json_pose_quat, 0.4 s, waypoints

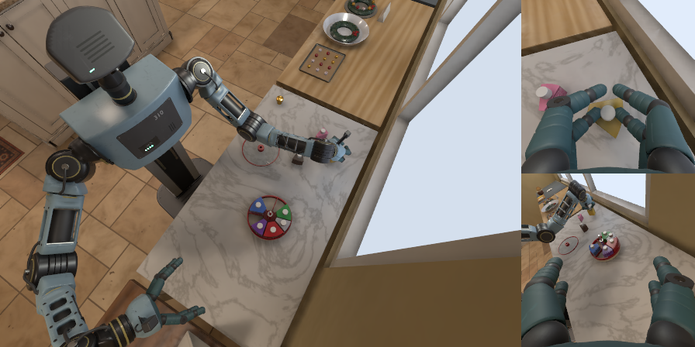R 535 -240 298, 16 84 -53, 89 -35 -30, 112, tips 19 -66 131, 19 66 131, -19 66 131, -19 -66 131. L 593 486 100, 14 71 -69, 98 -20 0, 6, tips 19 13 129, 19 -9 129, -19 -16 131, -19 16 131. Base. Camera 647 -96 946, -25 30 -92, 75 66 1
{"right": {"position": [0.535, -0.240, 0.298], "rotation": [0.373, -0.761, -0.428, -0.312], "gripper": 0.112, "thumb": [0.019, -0.066, 0.131], "index": [0.019, 0.066, 0.131], "middle": [-0.019, 0.066, 0.131], "ring": [-0.019, -0.066, 0.131]}, "left": {"position": [0.593, 0.486, 0.100], "rotation": [0.253, -0.711, -0.581, -0.305], "gripper": 0.006, "thumb": [0.019, 0.013, 0.129], "index": [0.019, -0.009, 0.129], "middle": [-0.019, -0.016, 0.131], "ring": [-0.019, 0.016, 0.131]}, "base": [0.000, 0.000, 0.000]}

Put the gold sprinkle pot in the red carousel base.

{"right": {"rotation": [0.373, -0.761, -0.428, -0.313]}, "left": {"position": [0.583, 0.437, 0.140], "rotation": [0.156, -0.846, -0.357, -0.364], "gripper": 0.000, "thumb": [0.019, 0.010, 0.128], "index": [0.019, -0.006, 0.127], "middle": [-0.019, -0.005, 0.127], "ring": [-0.019, 0.005, 0.127]}}
